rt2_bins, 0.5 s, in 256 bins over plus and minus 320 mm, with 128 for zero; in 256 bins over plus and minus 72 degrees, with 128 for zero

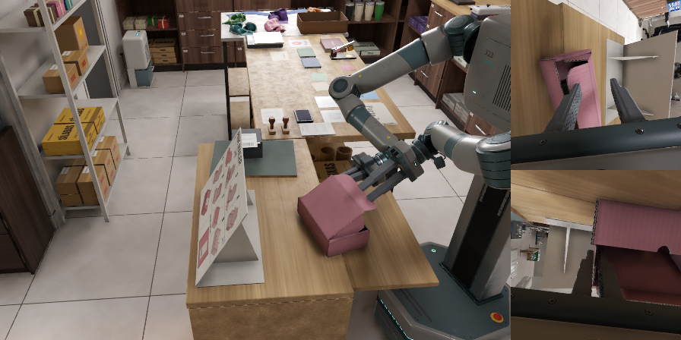R 620 -77 90, 97 0 -25, 0 100 1, 10. L 587 74 171, 82 0 -57, 57 0 82, 52. Base. Camera 1201 865 938, -26 -77 -58, -94 33 -1

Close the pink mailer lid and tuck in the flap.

0 114 120 135 126 131 134 223 128 128 127 128 128 128 152 128 128 128
